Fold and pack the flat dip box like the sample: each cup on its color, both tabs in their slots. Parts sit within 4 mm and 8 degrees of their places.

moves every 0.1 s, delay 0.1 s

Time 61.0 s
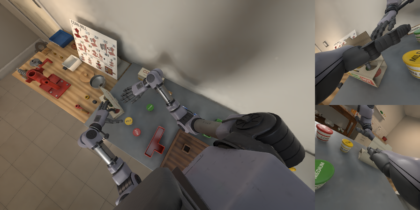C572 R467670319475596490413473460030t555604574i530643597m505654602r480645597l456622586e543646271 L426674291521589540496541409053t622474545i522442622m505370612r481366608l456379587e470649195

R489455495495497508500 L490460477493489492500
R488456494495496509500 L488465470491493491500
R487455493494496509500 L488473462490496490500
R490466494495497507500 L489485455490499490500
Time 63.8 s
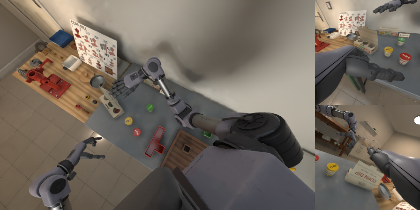C572 R454645316461590478422456456030t555604574i530643597m505654602r480645597l456622586e535644280 L413660239549586509519500402069t563510615i525403626m505449592r489452597l469442600e433632140

hold
Lt490500500i500499500m500501494r500501494
Ll500500497
B497500493
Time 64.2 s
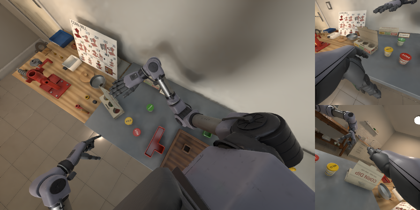C572 R454645316461590478422456456030t555604574i530643597m505654602r480645597l456622586e535644280 L413660239549586509519500402072t516513623i526395624m505456576r489460567l473462561e433632140

B491499479
R501500499 B484498463
B477498450
B472498439
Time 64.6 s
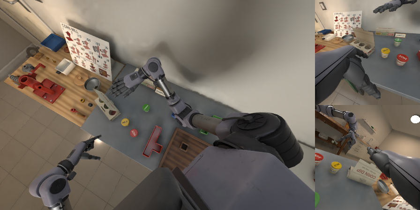C572 R458643316461590480420456459030t555604574i530643597m505654602r480645597l456622586e535642279 L414658240550586507516500401072t515513623i526395625m505456574r489460567l473462560e431630140

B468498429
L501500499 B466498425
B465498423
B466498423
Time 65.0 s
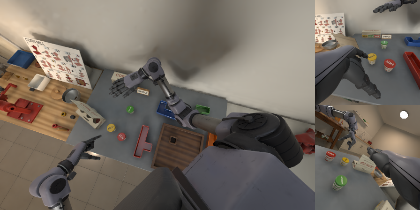C571 R461646318461590479421456459030t555604574i530643597m505654602r480645597l456622586e537645282 L418661243550586508516499401072t515513623i526395625m505456574r489460567l473462560e435633142

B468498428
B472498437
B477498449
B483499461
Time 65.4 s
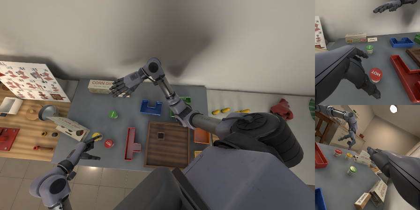C572 R462642316461590479421456459030t555604574i530643597m505654602r480645597l456622586e539640280 L419657240550586508516499401072t515513623i526395625m505456574r489460567l473462560e436629140

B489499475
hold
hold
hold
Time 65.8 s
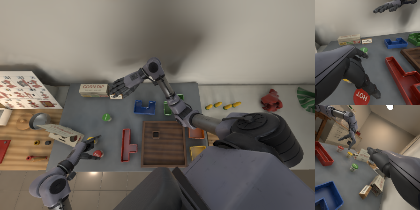C572 R461644316461590478421456457030t555604574i530643597m505654602r480645597l456622586e541643280 L420659239549586509518499402072t515513623i526395625m505456574r489460567l473462560e438631141

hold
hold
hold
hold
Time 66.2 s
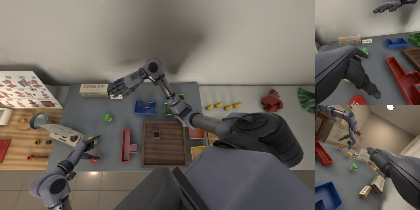C572 R461644316461590479421456457030t555604574i530643597m505654602r480645597l456622586e541643280 L420659239549586509518500402072t515513623i526395625m505456574r489460567l473462560e438631140

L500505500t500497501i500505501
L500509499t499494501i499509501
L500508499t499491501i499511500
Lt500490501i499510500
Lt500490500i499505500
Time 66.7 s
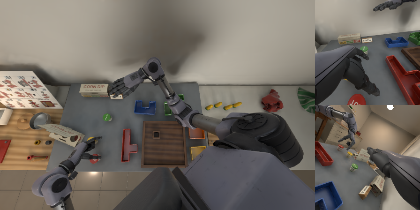C572 R461644316461590479421456457030t555604574i530643597m505654602r480645597l456622586e541643280 L420661239550586509518500402061t515506624i525405626m505456574r489460567l473462560e440632141

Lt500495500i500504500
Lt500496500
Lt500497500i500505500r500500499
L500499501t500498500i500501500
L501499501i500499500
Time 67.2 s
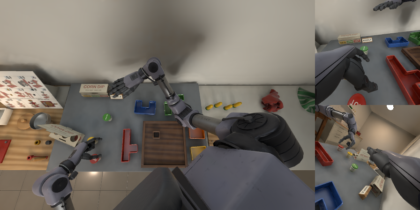C572 R461644316461590479421456457030t555604574i530643597m505654602r480645597l456622586e541643280 L420661239549586509518500402047t515496625i524412625m505456574r489460566l473462560e440632141

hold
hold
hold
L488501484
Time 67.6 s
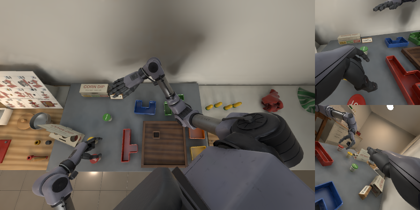C572 R461644316461590479421456457030t555604574i530643597m505654602r480645597l456622586e541643280 L420661239549586509518500402046t515495624i524412625m505456574r489460566l473462560e440632141

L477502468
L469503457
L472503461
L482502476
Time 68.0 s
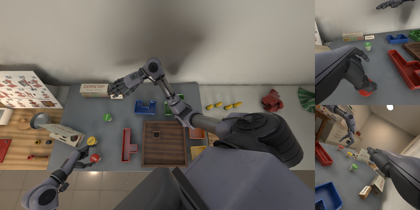C572 R461644315461590478421456457030t555604574i530643597m505654602r480645597l456622586e541643280 L411662226549587509518499402046t515495624i524412625m505456574r489460566l473462560e430615129

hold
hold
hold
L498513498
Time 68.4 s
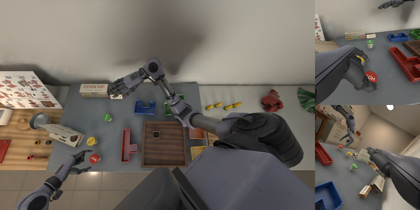C572 R461644316461590479421456457030t555604574i530643597m505654602r480645597l456622586e541643280 L408662222550586509518500402046t515495624i524412625m505456574r489460566l473462560e425603124

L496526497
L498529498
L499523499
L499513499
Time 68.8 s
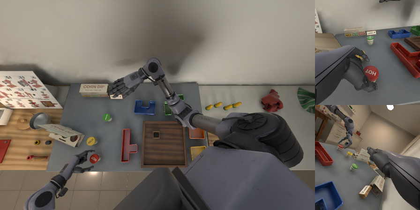C572 R461644316461590479421456457030t555604574i530643597m505654602r480645597l456622586e541643280 L407671222550586509518500402046t515495624i524412625m505456574r489460566l473462560e429613127

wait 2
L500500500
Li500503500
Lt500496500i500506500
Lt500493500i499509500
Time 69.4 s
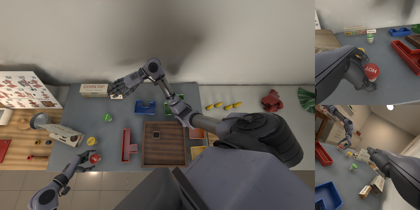C572 R461644316461590479421456457030t555604574i530643597m505654602r480645597l456622586e541643280 L407673221549586509518500402046t515495624i524412625m505456574r489460566l473462560e432616128

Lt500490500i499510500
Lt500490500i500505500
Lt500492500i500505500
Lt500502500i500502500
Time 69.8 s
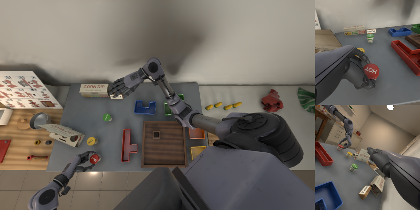C572 R461644316461590479421456457030t555604574i530643597m505654602r480645597l456622586e541643280 L407673221549586509518500402032t515486625i523422625m505456574r489460566l473462560e432616128

Lt500499499i499507499m500500499r500500499l500500499
Lt501494499i499511498m500500497r500500497l500500497
Lt501490499i499510498
Lt501487499i499511499m500500497r500500497l500500497
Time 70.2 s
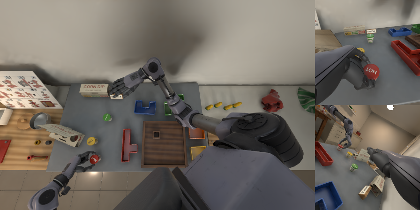C572 R461644316461590479421456457030t555604574i530643597m505654602r480645597l456622586e541643280 L407673221549586509518500402032t515487624i523425625m505456573r489460564l473462558e432616128

Lm500500497r500500497
Lm500500497l500500498
Li499512498m500500497r500500497l500500498
hold
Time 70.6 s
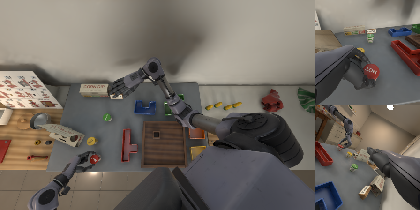C572 R461644316461590479421456457030t555604574i530643597m505654602r480645597l456622586e541643280 L407673221549586509518500402030t514486624i523425626m505456568r489460560l473462555e432616128

L500498500m500500497r500499497l500499498
L499488500
L499476500t502488499m500500497l500499498
L496468502500498500500r500499499
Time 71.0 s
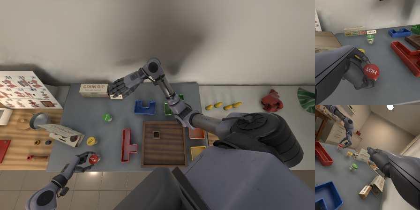C572 R461644316461590479421456457030t555604574i530643597m505654602r480645597l456622586e541643280 L407670221549587509518500402030t514486624i523425626m505456565r488459557l473461553e430614127

L492468504500496499500
L484473509501492499500m500499499r500498499l500499499
L475481513502488499500
L468490517502484499500
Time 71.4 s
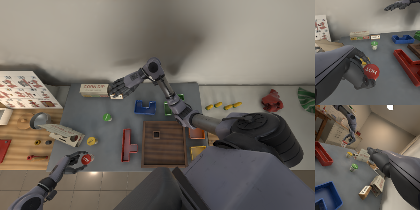C572 R461644316461590479421456457030t555604574i530643597m505654602r480645597l456622586e541643280 L402658224549586513526500403031t514486624i523425626m505455563r488457556l472461551e422600124

L463497519502482498500
L462500520502481498500
L461501521502480499500
L461501521502480499500
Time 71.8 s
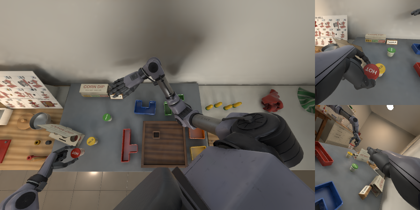C572 R461644316461590479421456457030t555604574i530643597m505654602r480645597l456622586e541643280 L387657232546584527549501413031t514486624i523425626m505455563r488457556l472460551e424610130

L462501521502480499500
L465502521502482499500
L469505521501484500500t503488499
L478510522501487500500
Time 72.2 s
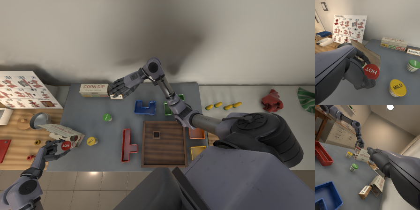C572 R461644316461590479421456457030t555604574i530643597m505654602r480645597l456622586e541643280 L372657241539582541570502429031t514486624i523425626m505455563r488457556l472460551e426622143

L489513522501491500500
L497510514
L499505506
hold
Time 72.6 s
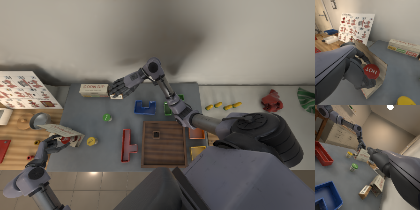C572 R461644316461590479421456457030t555604574i530643597m505654602r480645597l456622586e541643280 L367661248535582546577503436031t515486625i523425626m505455563r488457556l472460551e429631155

hold
L500504502
L499509503
L499513504498499501500
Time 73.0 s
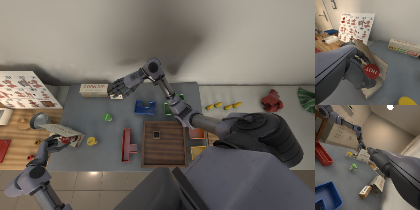C572 R461644316461590479421456457030t555604574i530643597m505654602r480645597l456622586e541643280 L367662249535582546577503436031t515486625i523425626m505455563r488457556l472460551e430632156

L500515503497499501500
L501515503496500501500
L501515502496500502500
L501512502496500502500
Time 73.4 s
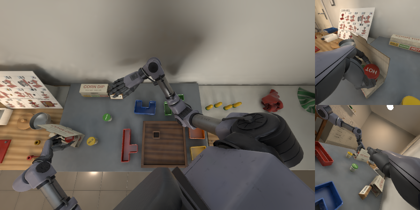C572 R461644316461590479421456457030t555604574i530643597m505654602r480645597l456622586e541643280 L367668250533584542577501437031t515486625i523425626m505455563r488457556l472460551e432634161

L501511501496500501500
L500508501
L500506501
hold
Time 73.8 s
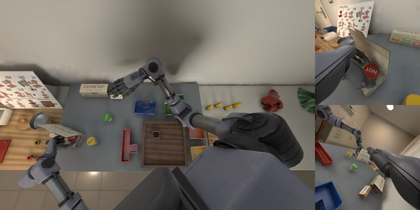C572 R461644316461590479421456457030t555604574i530643597m505654602r480645597l456622586e541643280 L367673250532586539577499437031t515486625i523425626m505455563r488457556l472460551e434636164

L500501500
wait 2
L500501500t501494500i500506499
Lt499500500i500500501
Lt500501500i500499500
hold
Lt500501500i500499500
Lt500501500i500499500
Lt500505500i500495500m500500501
Lt500507500i501493500m500501505r500502504l500501504
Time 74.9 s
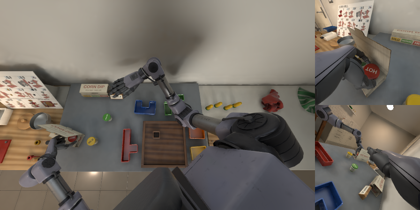C572 R461644316461590479421456457030t555604574i530643597m505654602r480645597l456622586e541643280 L367673250532586539577499437034t515488625i523423626m505455563r488457556l472460551e434637165

Li501495500m500502507r500503506l501502505
Lm500501507r500503507l501502506
Lt500499500m500500506r500501506l500501504
Lt500497500l500500503
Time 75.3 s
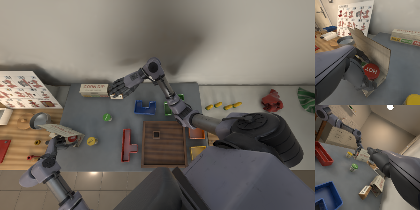C572 R461644316461590479421456457030t555604574i530643597m505654602r480645597l456622586e541643280 L367673250532586539577499437043t515495625i524416626m505457570r489460562l473462556e434637165

hold
Lt500498500m500500501r500500501l500500501
hold
L499494498t500503500i501495500
L498483494t500504500
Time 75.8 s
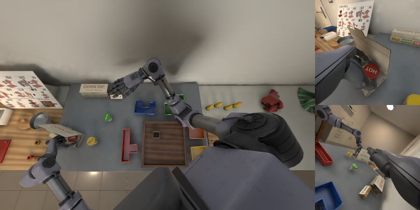C572 R461644316461590479421456457030t555604574i530643597m505654602r480645597l456622586e541643280 L367673250532586539578499437041t515492625i524416626m505456574r489460566l473462559e434637165

L498475487
L501472480
L510476475500501500500
L521483473500502500500
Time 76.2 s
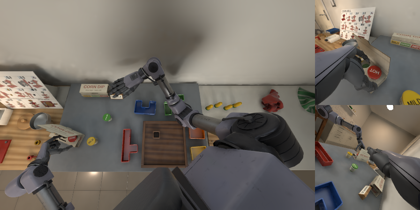C572 R461644316461590478421456457030t555604574i530643597m505654602r480645597l456622586e541643280 L367663244532587539578500437047t515496625i524412626m505456574r489460566l473462559e431633157

L533490476500503500500
L542496482500503499500
L547499494500504499500
L547500508500504499500
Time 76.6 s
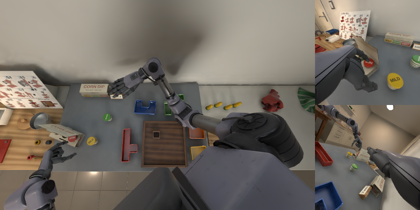C572 R461644316461590478421456457030t555604574i530643597m505654602r480645597l456622586e541643280 L381659235533587537575499434047t515496625i524412626m505456574r489460566l473462559e431623136

L547500519500503500500
L547500526500503500500
L545500530500503499500
L541500533500504499500
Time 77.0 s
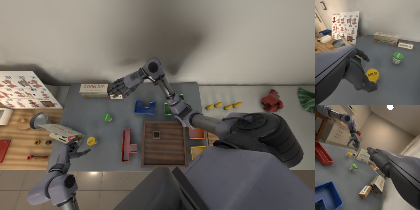C572 R461644316461590479421456457030t555604574i530643597m505654602r480645597l456622586e541643280 L400659243534587536572500431047t515496625i524411626m505456574r489460566l473462559e443633139

L533501538500504500500
L524502543500503500500
L516502549500503500500
L511502552500503500500
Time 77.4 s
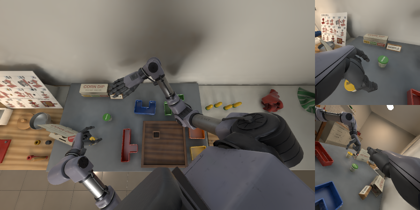C572 R461644316461590479421456457030t555604574i530643597m505654602r480645597l456622586e541643280 L413660259536587534569499428047t515496625i524411626m505456574r489460566l473462559e463649166

L508502555500504500500
L507502554500503500500
L506502543500502500500
L504501521
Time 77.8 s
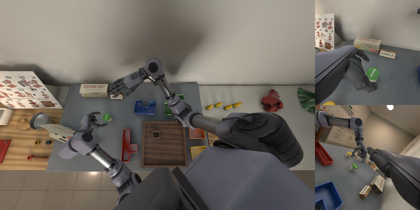C572 R461644316461590479421456457030t555604574i530643597m505654602r480645597l456622586e541643280 L416661281538586533566499425047t515496625i524411626m505456574r489460566l473462559e471649196

L501501504
hold
hold
hold
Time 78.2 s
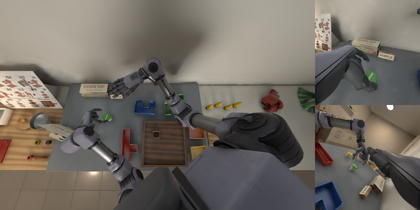C572 R461644316461590479421456457030t555604574i530643597m505654602r480645597l456622586e541643280 L417661284538587532566499424047t515496625i524411626m505456574r489460566l473462559e473648202

L499510500
L498520499
L498524498500501500500
L499521498
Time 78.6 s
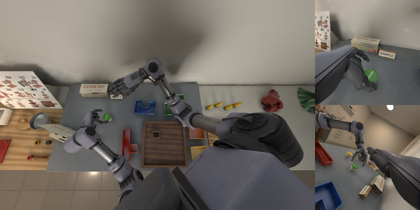C572 R461644316461590479421456457030t555604574i530643597m505654602r480645597l456622586e541643280 L416666284538586532565499424047t515496625i524411626m505456574r489460566l473462559e473648201

L499519499
L500516500
L500509500
L500503500
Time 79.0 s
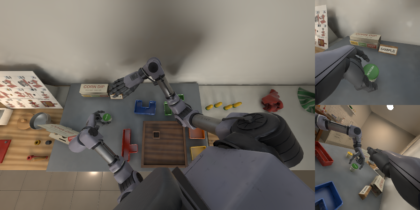C572 R461644316461590479421456457030t555604574i530643597m505654602r480645597l456622586e541643280 L416673284539586532565499424047t515496625i524411626m505456574r489460566l473462559e473649198

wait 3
Lt500496500i500503500
Lt500493500i500506500
Lt500490500i499509500
Lt500491500i499510500
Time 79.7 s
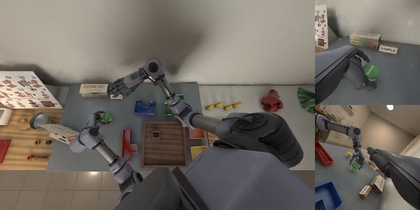C572 R461644316461590479421456457030t555604574i530643597m505654602r480645597l456622586e541643280 L416674284538587532565500424040t515491625i524416626m505456574r489460566l473462559e473649198

Lt500491500i499509500
Li500504500
Lt500501500i500504499
Lt500497499i499509498m500500498r500499498l500500499
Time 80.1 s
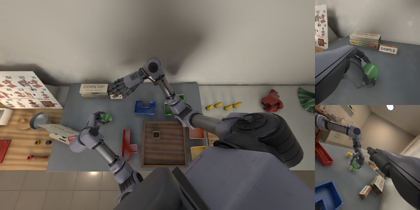C572 R461644316461590479421456457030t555604574i530643597m505654602r480645597l456622586e541643280 L416674284538587532565500424030t515485625i523422626m505456574r489460566l473462559e473649198

Lt501492498i499513497m500500497r500500497l500500497
Li499510498m500500497r500500497
Lt502487498i499511498m500500497r500500497l500500498
Lt502487499m500500497r500500497l500500498
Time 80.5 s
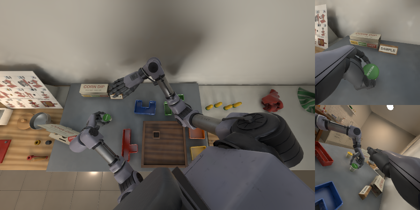C572 R461644316461590479421456457030t555604574i530643597m505654602r480645597l456622586e541643280 L416674284538587532565500424031t515486624i523425625m505456571r489460563l473462556e473649198

Lm500500497r500500497l500500498
Lm500500497r500499497l500500498
L500498500
L500488500i499512498m500500497r500499498l500499498
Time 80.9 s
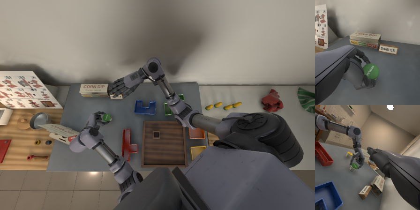C572 R461644316461590479421456457030t555604574i530643597m505654602r480645597l456622586e541643280 L416674284538587532565500424030t515486624i523425625m505456567r488459559l473462554e473649198

L499476500
L497467497m500499497r500499498l500499498
L494464492
L488465483
